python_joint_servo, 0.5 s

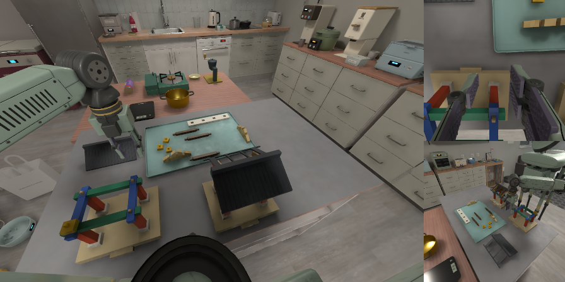R joints -80 114 73 112 61 96 -36, 616 124 978, -2 0 -100, -2 -100 0, 42. Torso joints 603. Base. Camera 234 -24 1336, 68 -21 -70, -30 -95 0
arm.servo_j([-1.394, 1.982, 1.280, 1.960, 1.071, 1.675, -0.634])
arm.gripper.move(0.042)
torso.move(0.603)
base.move(0.000, 0.000, 0.000)

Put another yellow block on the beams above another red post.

arm.servo_j([-1.055, 1.901, 1.431, 1.772, 1.212, 1.638, -0.727])
